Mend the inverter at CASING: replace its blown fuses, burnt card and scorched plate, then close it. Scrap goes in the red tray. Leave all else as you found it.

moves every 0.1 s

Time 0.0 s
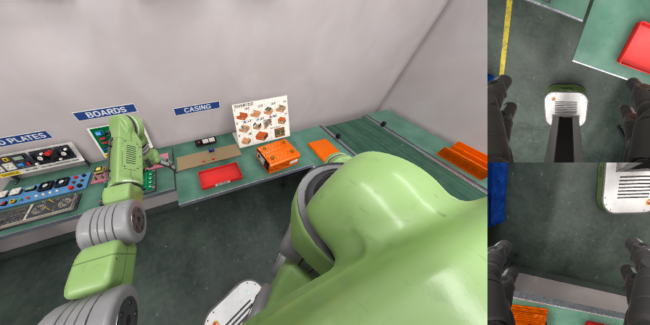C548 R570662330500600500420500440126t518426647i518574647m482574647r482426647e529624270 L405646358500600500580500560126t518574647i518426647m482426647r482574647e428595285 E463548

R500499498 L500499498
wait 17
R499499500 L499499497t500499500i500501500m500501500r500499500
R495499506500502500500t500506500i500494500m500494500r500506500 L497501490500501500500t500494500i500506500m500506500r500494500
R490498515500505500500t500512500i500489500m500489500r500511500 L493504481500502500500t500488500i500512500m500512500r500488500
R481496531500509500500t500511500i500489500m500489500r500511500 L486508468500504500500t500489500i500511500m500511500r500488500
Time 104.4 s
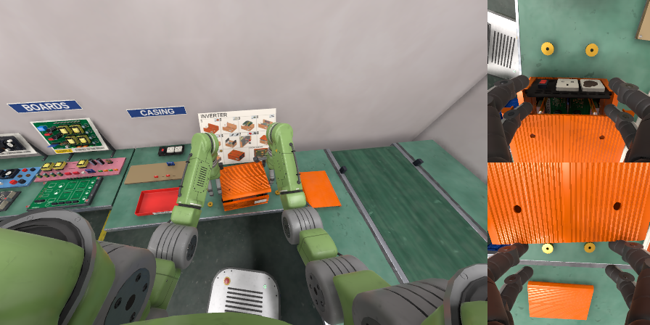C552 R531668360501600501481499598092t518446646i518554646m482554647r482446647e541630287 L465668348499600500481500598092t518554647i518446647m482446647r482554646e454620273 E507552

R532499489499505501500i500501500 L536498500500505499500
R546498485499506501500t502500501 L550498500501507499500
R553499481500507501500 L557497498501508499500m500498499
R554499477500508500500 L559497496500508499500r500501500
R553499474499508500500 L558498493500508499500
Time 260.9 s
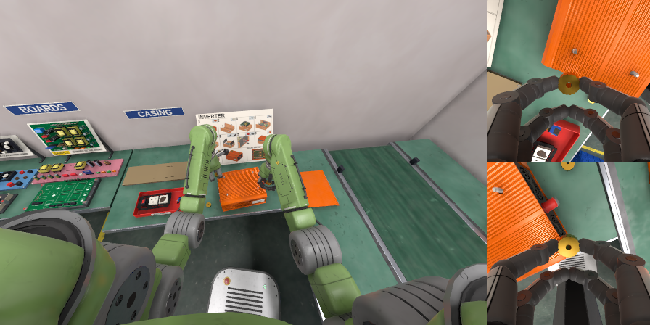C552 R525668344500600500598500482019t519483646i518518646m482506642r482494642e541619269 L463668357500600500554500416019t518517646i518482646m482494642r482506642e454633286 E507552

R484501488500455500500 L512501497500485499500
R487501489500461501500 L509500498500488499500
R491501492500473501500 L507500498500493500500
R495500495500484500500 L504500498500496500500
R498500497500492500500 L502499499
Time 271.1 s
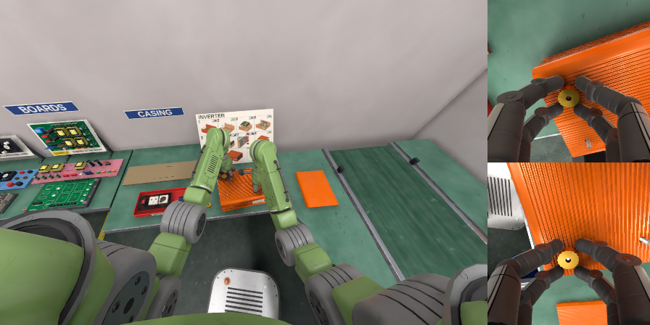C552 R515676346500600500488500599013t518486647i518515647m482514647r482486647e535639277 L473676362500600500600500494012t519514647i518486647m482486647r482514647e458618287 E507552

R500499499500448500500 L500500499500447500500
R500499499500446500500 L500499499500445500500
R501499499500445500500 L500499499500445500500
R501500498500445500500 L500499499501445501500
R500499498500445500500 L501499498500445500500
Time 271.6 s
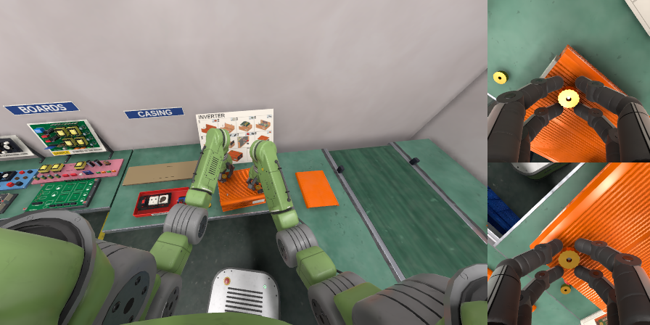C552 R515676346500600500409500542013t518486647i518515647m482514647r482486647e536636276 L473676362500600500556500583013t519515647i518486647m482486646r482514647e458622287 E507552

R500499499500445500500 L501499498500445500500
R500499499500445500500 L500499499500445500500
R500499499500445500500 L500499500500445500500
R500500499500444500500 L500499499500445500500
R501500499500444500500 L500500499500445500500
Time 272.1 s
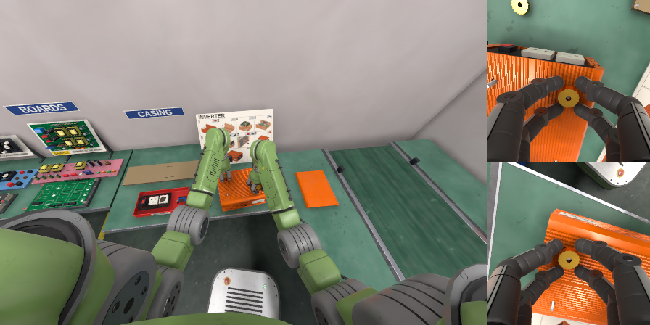C552 R515676346500600500419500442013t518486647i518515647m482514647r482486647e536633275 L473676362500600500458500591013t519515647i518486647m482486646r482515647e458627288 E507552

R501499499500445500500 L501499499500445500500
R500499499500446500500 L500499499500445500500
R500499499500446500500 L500500499500445500500
R500499498501445500500 L500500499500445500500
R500499499501445500500 L500499499500445500500
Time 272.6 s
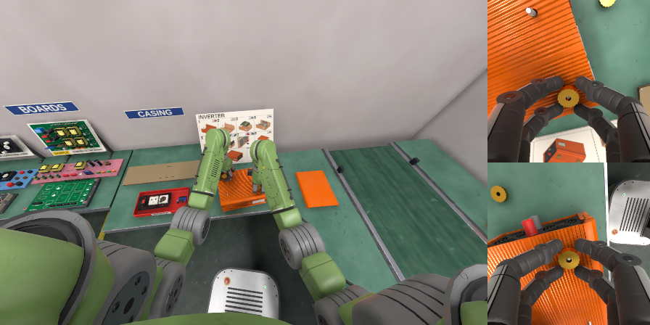C552 R515676346500600500508500400013t518486647i518515647m482514647r482486647e536629274 L473676362500600500400500509013t519515647i518486647m482486646r482515647e458632288 E507552

R501500499500445500500 L500498499500445500500
R501499499500445500500 L500499499500446500500
R500499499500445500500 L500499499500446500500
R500499499500445500500 L501500498500445500500
R500499499500445500500 L501499499500445500500
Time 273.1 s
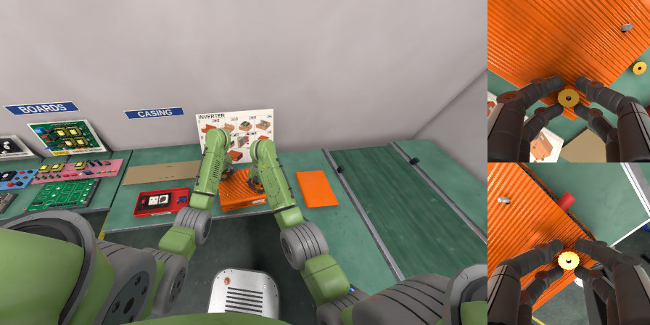C552 R515676346500600500590500456013t518486647i518515647m482514647r482486647e537625273 L473676362500600500441500419013t519515647i518486647m482486646r482515647e458635290 E507552

R500500498500445500500 L500499499500445500500
R501500499500445500500 L500499499500445500500
R501499499500445500500t500506500i500495500m500495500r500505500 L500499499501445500500t500495500i500505500m500504500r500495500
R500499499500445501500 L500499499501445500500
R500499499500451501500t500506500i500495500m500495500r500505500 L500499499500451500500t500495500i500505500m500504500r500495500
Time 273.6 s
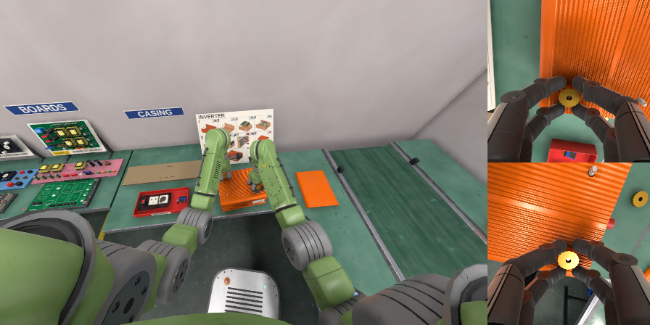C552 R515676346500600499584500555004t518491647i518511647m482510647r482489647e537620273 L473676362500600500539500408004t519510647i518490647m482489646r482511647e458638291 E507552

R500499499500463500500t500505500i500494500m500495500r500506500 L500499499500463500500t500495500i500505500m500505500r500495500
R501499499501477500500t500504500i500495500m500495500r500506500 L500499499500477500500t500495500i500505500r500495500
R500500498500490500500t500502499i500498499m500498499r500502499 L500499498500490500500t500496500i500505500m500505500r500495500
R500499499500498500500t500508496i500489495m500490495r500510495 L500499498t500496498i500505498m500504498r500495498
Rt500511495i500485493m500486493r500514493 Lt500491496i500513494m500512495r500488494
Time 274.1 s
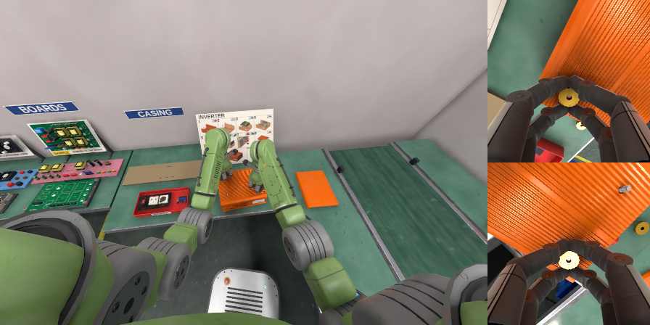C552 R515676346500600500564500576000t519495647i518507646m482506646r482494646e537619273 L473676362500600500564500423000t519506647i518493647m482493646r482506647e459639291 E507552

R501499499t500509496i500488495m500489495r500511495 Lr500488494
R501499499500506500500t500511495i500485493m500486493r500514493 L500499499500506500500t500490495i500515493m500513494r500486493
R500499499500517500500t500512494i500483492m500486493r500514493 L500499499500517500500t499489495i500517492m500515493r500484493
R500499499500531500500 L500499499500531500500t499488494i500518491m500516492r500483492
R500499499500544500500 L500499499500544500500
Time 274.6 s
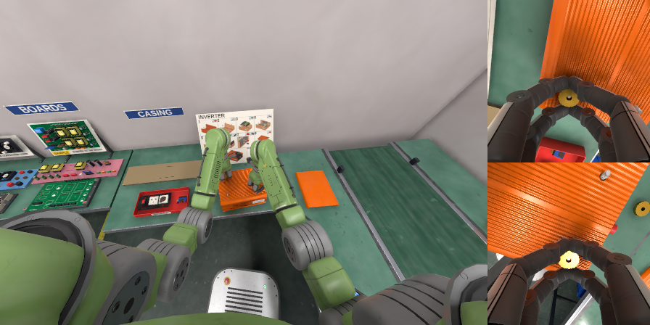C552 R515676346500600500586500550000t519495647i518506646m482504645r482496645e537620273 L473676362500600500535500406000t519505646i518494647m482495646r482506647e458639291 E507552

R500499499501551500500 L500499499500551500500t500488494i500519490m500517492r500482491
R500499499501554500500t500514493i500481490m500483491r500516491 L500499499500554500500t500486493i500521489m500519490r500480489
R500500499500554500500t500516492i500479489m500481490r500518490 L500499499500554500500t500485492i500524487m500521489r500478488
R501500499500554500500t499517491i500477487m500479488r500520488 L500499499500554500500t500484492m500521488r500477487
R501499499500554500500 L500499499500554500500
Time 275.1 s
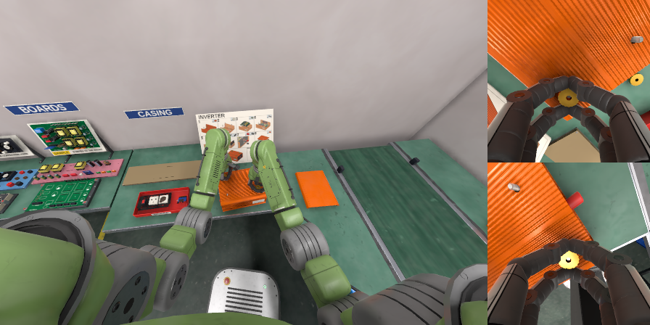C552 R515676346500600500589500454000t519496646i518506646m482504645r482497645e537625273 L473676362500600500439500421000t519504646i518494647m482495646r482506647e458636290 E507552

R501499499500554500500r500520489 L500499499500554500500
R500499499500554500500 L500499499500554500500
R500499499500555500500 L500499499500554500500i500525486m500521488
R501499499500554500500 L500499499500554500500
R501500499500554500500 L500499499500554500500
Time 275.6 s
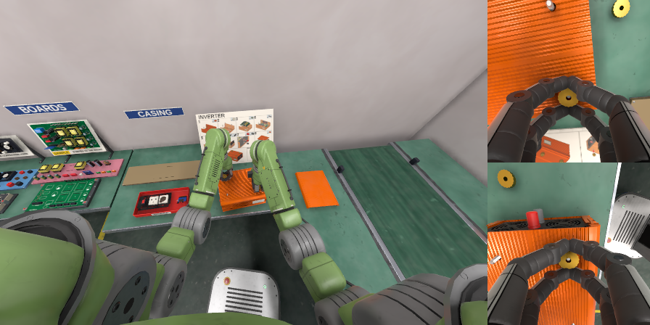C552 R515676346500600500508500400000t518496646i518506646m482504645r482497645e536629274 L473676362500600500401500510000t519504646i518494647m482495646r482506646e458633289 E507552

R500500499500554500500m500480489 L500499499500555500500
R501499499500554500500 L500499499500555500500
R501499499500554500500 L500499499501554500500
R501500499500554500500 L500499499501553500500
R500499499500554500500m500479488 L500499499500554500500
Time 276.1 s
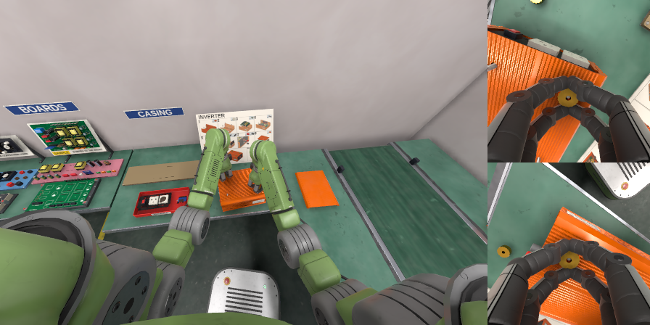C552 R515676346500600500419500441000t518496646i518506646m482504646r482497645e536633275 L473676362500600500456500590000t519504646i518494647m482495646r482506646e458630288 E507552

R501499499500554500500 L500499499500554501500
R501500499500555500500 L500499499500554500500
R500500499500555500500 L500499498500555500500
R500499499500554500500 L500499499500555500500
R500499499500553500500 L500499499500554500500e500488499
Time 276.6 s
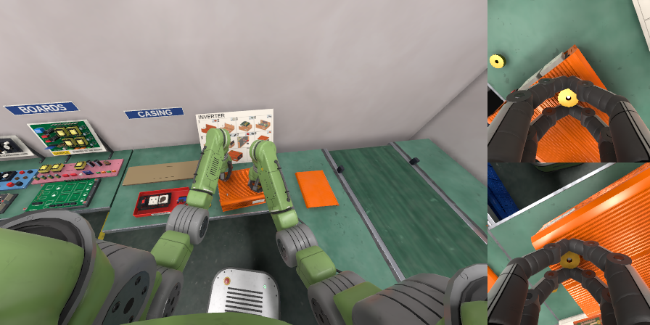C552 R515676346500600500408500539000t518496646i518506646m482505646r482497645e536637276 L473676362500600500554500584000t519504646i518494647m482495646r482506647e458626288 E507552

R500499499500554500500 L500499499500554500500
R500499499500554500500 L500499499501554500500
R500499499500554501500 L500499499501554500500
R500499499501554500500 L500499499500554500500
R500500499500550500500t500514492i500480489m500480489r500517490 L500499499500550500500t499487493i500522488m500519490r500479489
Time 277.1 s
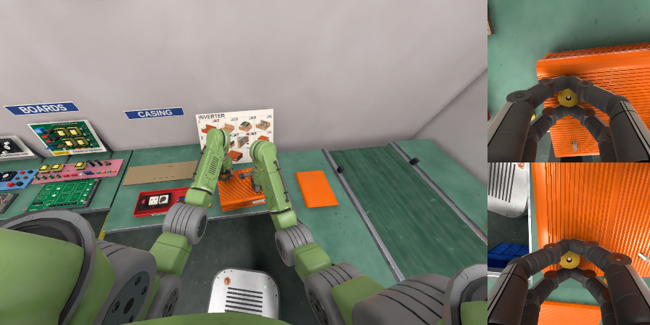C552 R515676346500600500484500599000t518496646i518506646m482505646r482497645e535640277 L473676362500600500600500499000t519504646i518494647m482495646r482506647e458621287 E507552

R500499500500541500500t500505497i500491495m500491495r500506496 L500499499500541500500t499496496i500510494m500508495r500491494
R501499499500529500500t500494499i500503499m500504499r500493500 L500499499500529500500t500507500i500497499m500495500r500504499
R500499499500516500500t500491500i500508501m500509501r500489502 L500499499500516500500t500510500i500492500m500491501r500508500
R500499499500501500500i500508501r500490502 L500499499500501500500t500508501
R501499499500486500500i500507501m500506501 L500499499500486500500m500493501r500505501
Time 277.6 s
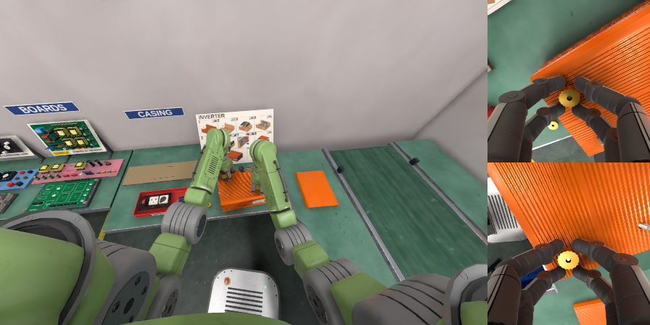C552 R515676346500600499515500599010t519487646i518513647m482512646r482487646e535640277 L473676362500600500595500468010t519514646i518487647m482488647r482513646e458619287 E507552

R501499499500470500500i500503500 L500499499500470500500m500497500
R500499499500456500500 L500499499500456500500
R500500498500448500500 L501500498500448500500
R501499498500445500500 L501499499500445500500
R500499499500445501500 L500499499500445500500
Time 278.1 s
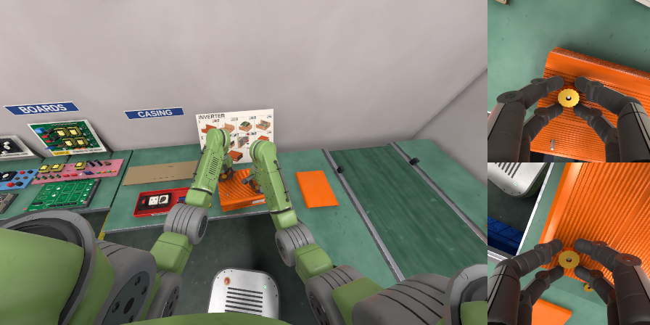C552 R515676346500600500433500574012t519486647i518514646m482514647r482486647e536639276 L473676362500600500585500553012t519514647i518486647m482486646r482514647e458623287 E507552

R500499499500445501500 L500499499500445500500
R501499499500445500500 L500499499501445500500
R501500499500445500500 L500499499500445500500
R500499499500445500500 L501500498500445500500
R500499499501445500500 L500500499500445500500
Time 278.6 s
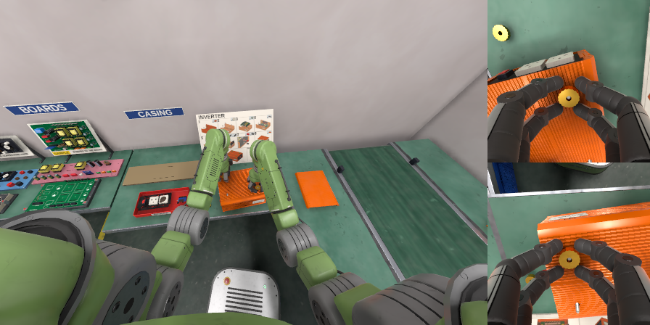C552 R515676346500600500402500480012t519486647i518514646m482514647r482486647e536636276 L473676362500600500498500600012t519514647i518486647m482486646r482514647e458628287 E507552

R500499499501445500500 L500499499500445500500
R500500498500445500500 L500499499500445500500
R500500498500445500500 L501499499500445500500
R501499499500445500500 L501499499500445500500
R501499499500445500500 L500500499500445500500
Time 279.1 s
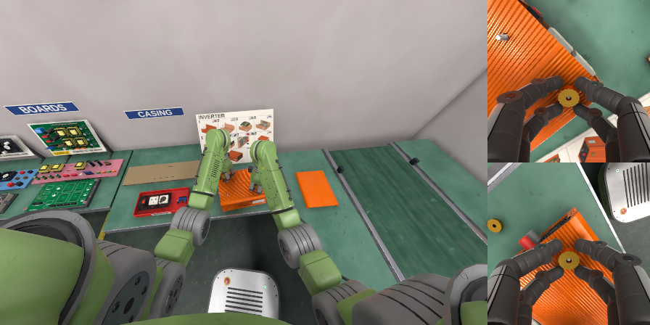C552 R515676346500600500467500405012t519486647i518514646m482514647r482486647e536632275 L473676362500600500413500549012t519514647i518486647m482486646r482514647e458632288 E507552

R500499499500445500500 L500499499500445500500
R500499499501445500500 L500499499500445500500
R500499499501445500500 L500499499500445500500
R500499499500445500500 L500499499500445500500
R500500499500445500500 L500499499500445500500
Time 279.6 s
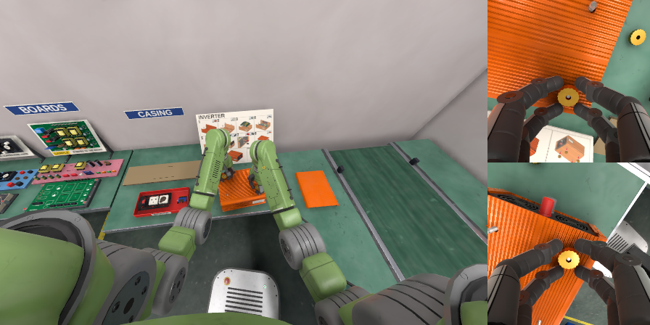C552 R515676346500600500565500424012t519486647i518514646m482514647r482486647e536628274 L473676362500600500414500450012t519514647i518486647m482486646r482514647e458635290 E507552

R501499499500445500500 L500500499500445500500
R501499498500445500500 L501499499500445500500
R500499499500445500500 L500499499500445500500
R500500499500445500500 L500499498501445500500
R500500499500445500500t500505500i500495500m500495500r500505500 L500499499501445500500t500495500i500506500m500505500r500495500
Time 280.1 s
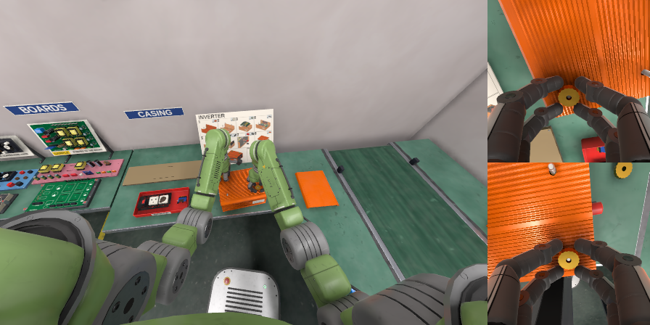C552 R515676346501600500598500517012t519486647i518514646m482514647r482486647e536624273 L473676362500600500500500400012t519514647i518486647m482486646r482514647e458638290 E507552

R501499499500445500500 L500499499500445500500
R501499499500451501500t500505500i500495500m500495500r500505500 L500499499500451500500t500495500i500506500m500505500r500494500
R501499499500463500500t500505500i500495500m500495500r500506500 L500499499500463500500t500495500i500506500m500505500r500494500
R500500499500477500500t500505500i500495500m500495500r500506500 L501499499500477500500t500500499m500505500r500494500
Ri500495500m500495500 L500499499501490500500t500501500m500505500
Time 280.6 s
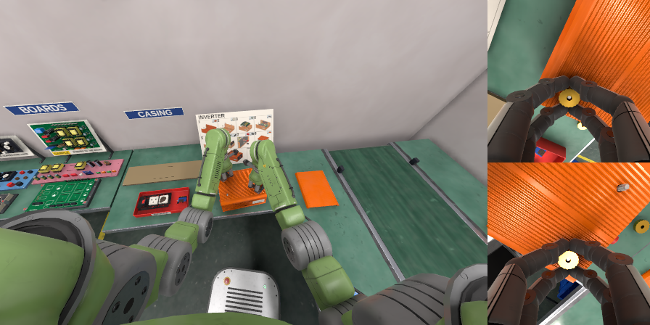C552 R515676346500600500565500576000t519494647i518508647m482507647r482493647e537621273 L473676362500600500564500423000t519509647i518494647m482493647r482507648e459640291 E507552

R500499499500498500500t500505498i500493497m500493497r500507497 L500499498t500493498i500509496m500508497r500491496
Rt500509496i500486494m500486494r500514494e501482499 Lt500487495i500516491m500515492r500484491
Ri500488494m500488494r500513494 Lt500484493i500520488m500519489r500479488
Lt500488494i500517491m500516492r500483491
Rt500510496i500486494m500487494r500515493e501487499 Lm500515492
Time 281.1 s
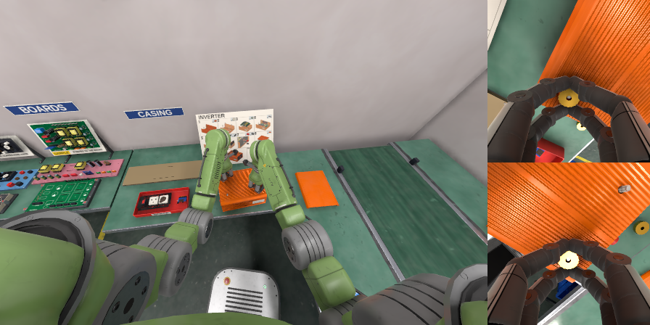C552 R515676346500600500565500576000t519495647i518506647m482506647r482494647e537619273 L473676362500600500564501423000t519506646i518495647m482495646r482505647e459640291 E507552

Rt500511494i500484492m500484492r500517491e501487499
Rt500512494i500483492m500483492r500518491
hold
Ri500482491m500483491
R500499499500506500500i500483491 L500499499500506500500
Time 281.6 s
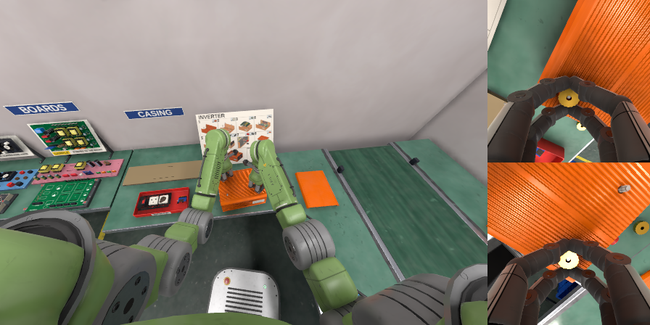C552 R515676346500600500566500575000t519495646i518506647m482505647r482494647e537617273 L473676362500600500563501422000t519506646i518495647m482494646r482505647e459640291 E507552

R500499498500517500500 L500499499500517500500
R500499499501530500500t500513494i500481491m500484492r500517491 L500499499500530500500
R500499499501543500500t500512494i500483491m500485492r500516491 L500499499500543500500
R500499499500551500500t500511494i500484492m500486493r500515492 L500499499500551500500
R500500499500554500500t499513494i500482491m500484492r500517491 L500499499500554500500t500487494i500519490m500517491r500481490
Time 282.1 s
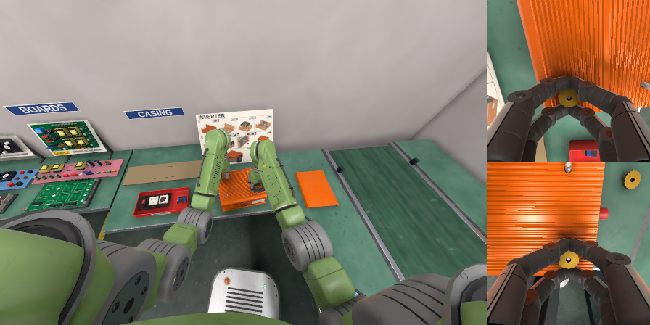C552 R515676346500600500599500513000t519495647i518506647m482504646r482496646e537620273 L473676362500600500496500400000t519506646i518495647m482494646r482505647e458639291 E507552

R500499499500554500500t499515492i500479488m500481489r500520488 L500499499500554500500t500486493i500521488m500519489r500479488
R500499499500554500500t500516491i500477487m500479488r500522487 L500499499500554500500t500484492i500523487m500521488r500477487
R501500499500554500500 L500499499500555500500
R501499499500554500500 L500499499500554500500
R500499499500554500500 L500499499500554501500
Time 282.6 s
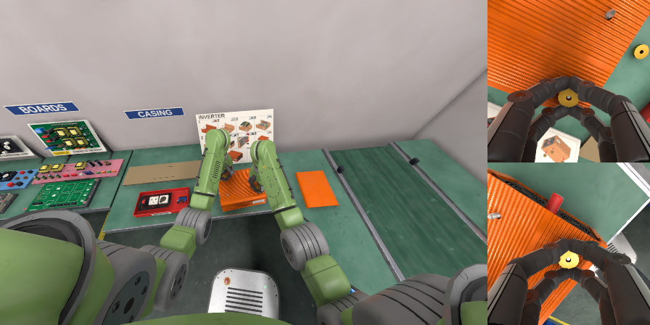C552 R515676346500600500563500423000t519495646i518506646m482504646r482497646e537625273 L473676362500600500413500451000t519505646i518495647m482495646r482505647e458637290 E507552

R500500499500554500500 L500499499500554501500
R501499499500554500500 L500499499500554500500
R501499499500554499500 L500499499500554500500
R501500499500554499500 L500499499500554500500
R501499499500554500500 L500499499500554500500
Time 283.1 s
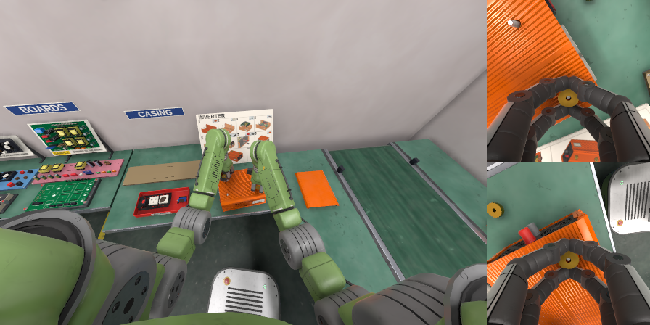C552 R515676346500600500467500405000t519496646i518506646m482504646r482497646e537629274 L474676362500600500413500549000t519505646i518495647m482495646r482505647e458633289 E507552

R501499499500554500500 L500499499500554500500
R501500499500555500500 L500499499500554500500
R501499499500554500500 L500499499500554500500
R501499499500554500500 L500499499501554500500
R500500499500554500500 L500499499501554500500
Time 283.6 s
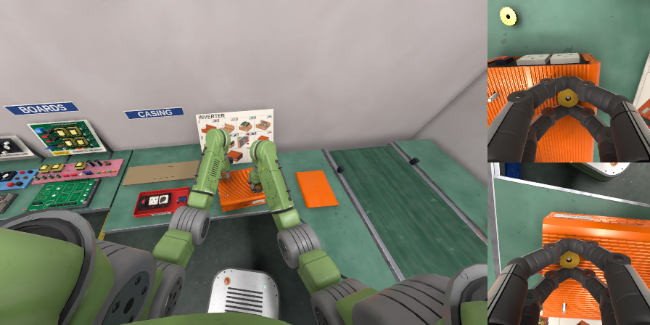C552 R515676346500600500402500479000t519496646i518506646m482505646r482497646e536633275 L473676362500600500496500600000t519505646i518495647m482495646r482505647e458630288 E507552

R500500499500554500500 L500499498500554500500
R500499499500554500500 L500499499500554500500
R501499499500554500500 L500499499500554500500
R500500499500554500500m500477487 L500499499500554500500
R500500499500554500500 L500499499500554500500
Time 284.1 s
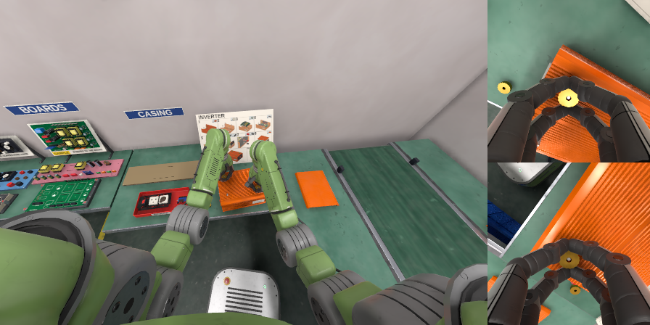C552 R515676346500600500431500572000t519495646i518506646m482506647r482497646e536637276 L473676362500600500583500556000t519505646i518495647m482495646r482505647e458626288 E507552

R500499499500554500500 L500499499500554500500
R500499499500554500500 L500499499501554500500
R500500499500549500500t499514493i500480489m500479488r500519489 L500499499501550500500t500487493i500521488m500518490r500480488
R501499499500541500500t499505496i500491494m500490494r500508495 L500499499500541500500t500496496i500509494m500508495r500491494
R501499499500529500500t499494500i500504499m500503499r500494500 L500499499500529500500t500506500i500496499m500496500r500504499
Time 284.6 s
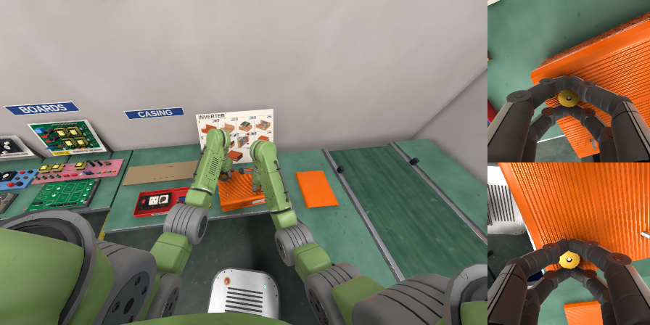C552 R515676346500600500511500599000t519494646i518506646m482507646r482496646e536639277 L473676362500600500596500472000t519506646i518494646m482495645r482506646e458622287 E507552

R500499500501517500500t500491500i500509500m500507500r500490501 L500499499500517500500t500509501i500491500m500491501r500509500
R500499499501502500500r500491501 L500499499500502500500
R500499498500486500500r500492501 L501499499500486500500
R501500498500470500500r500496500 L501499498500470500500
R501500499500455500500m500501500r500499500 L500499498500455500500
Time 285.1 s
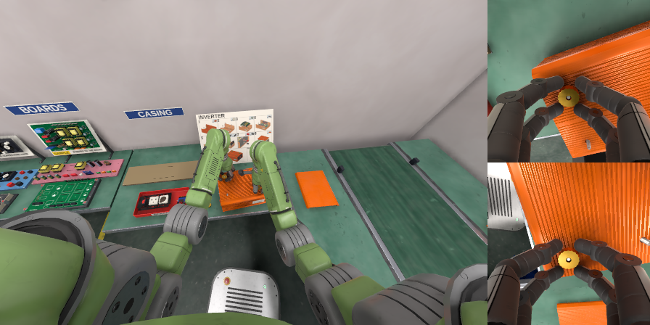C552 R515676346500600500489500599012t519486646i518514646m482514647r482485647e536639276 L473676362500600500600500494012t519514647i518486646m482486647r482514646e458623287 E507552

R500499499500447500500 L500499499500447500500
R500499499500445500500 L500499499500445500500
R500499499500445500500 L500499499500445500500
R501499499500446500500 L500499499500446500500
R501499499500446500500 L500500499500445500500
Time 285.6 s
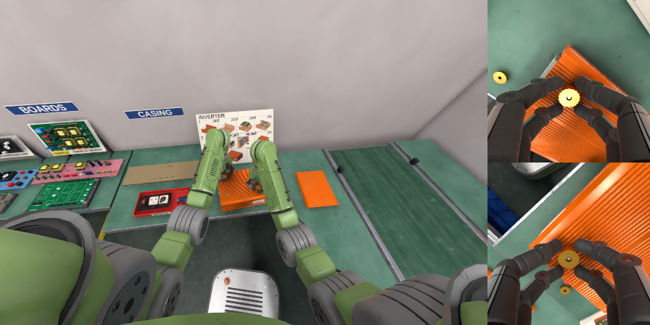C552 R515676346500600500409500542013t519486646i518514646m482514647r482486647e536637276 L473676362500600500557500582013t519514647i518486646m482486647r482515646e458627288 E507552

R500500498500445500500 L500499499500445500500
R500499499500444500500 L501499499500445500500
R500499499500445500500 L501499499500445501500
R500499499500445500500 L500499499500445500500
R501500499500445500500 L500500499500445500500
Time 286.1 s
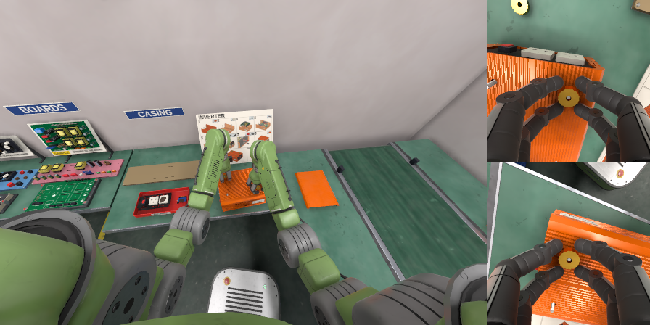C552 R515676346500600499418500442013t519486646i518515646m482514647r482486647e536633275 L473676362500600500457500591013t519514647i518486646m482486647r482515646e458631288 E507552

R500499499501445500500 L500499499500445500500
R500499499501445500500 L500499499500445500500
R500499499500445500500 L500499499500445500500
R501499498500445500500 L500499499500445500500
R501499498500445500500 L501499499500445500500
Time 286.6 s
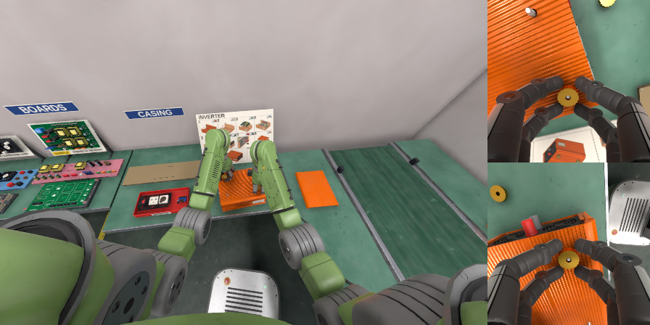C552 R515676346500600500508500400013t519486646i518515646m482514647r482486647e536630274 L473676362500600500400500509013t519514647i518486647m482486647r482515646e458635289 E507552

R500500499500445500500 L501500499500445500500
R500500499500445500500 L500500499500445500500
R500499499501445500500 L500499499500445500500
R500499499500445500500 L500498499500445500500
R501499499500445500500 L500499498500445500500
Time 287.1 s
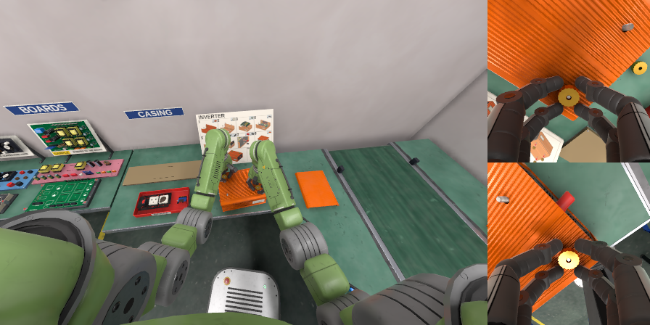C552 R515676346500600500590499457013t519486646i518515646m482514647r482486647e536626273 L473676362500600500442500419013t519514647i518486647m482486647r482515646e458638290 E507552

R501499499500445500500 L500499499500445500500
R500500499500445500500 L500499499500446500500
R500499499500445500500t500505500i500496500m500495500r500505500 L500499499500445500500t500494500i500505500m500505500r500496500
R500499499500445501500 L500499499500445500500
R501499499500452500500t500505500i500496500m500495500r500505500 L500499499500451500500t500494500i500505500m500505500r500496500
